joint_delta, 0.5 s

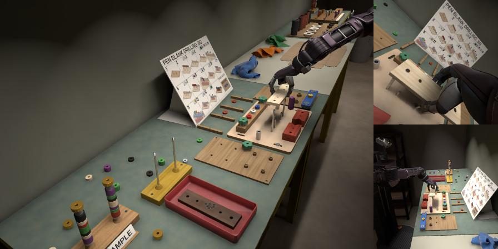R joints 112 34 -111 116 64 -62 76, 505 -41 127, 2 -2 -100, 97 25 1, 41, tips 12 12 104, 20 65 105, 5 65 105, -9 36 47, -19 35 42. Torso joints 628. Base. Camera -28 862 588, 67 -55 -51, -65 -76 -5

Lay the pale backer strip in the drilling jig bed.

R486490501510487503507485t502523495i498489498m500489497r500500500l500500500 B500500500
